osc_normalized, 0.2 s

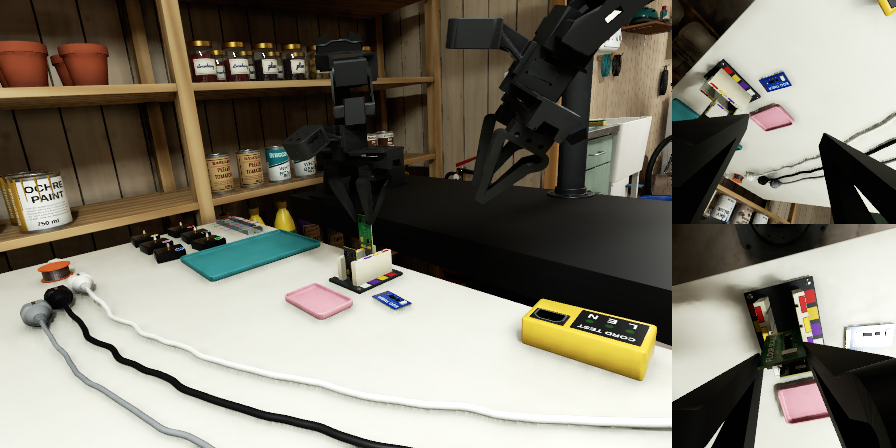R 338 -23 99, -1 0 -100, -12 99 0, 27. L 321 176 164, 27 -48 -83, 72 67 -15, 46. Camera 680 455 248, -51 -82 -26, -83 54 -9

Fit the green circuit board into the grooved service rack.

[0.003, 0.007, -0.001, 0.007, -0.006, -0.015, 0.49, 0.000, 0.000, 0.000, 0.000, 0.000, 0.000, -0.40]
